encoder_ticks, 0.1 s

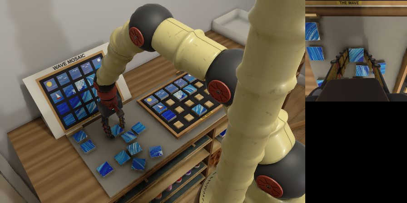R joints -26 41 30 73 0 35 5, 613 290 37, -1 0 -100, 37 -93 0, 58. Torso joints 263. Base. Camera -160 341 940, 68 -20 -70, -33 -94 -5
1748,2520,2393,2878,2052,2448,2100,58,263,0,0,2048

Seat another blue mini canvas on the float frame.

1748,2520,2393,2878,2052,2448,2100,47,263,0,0,2048
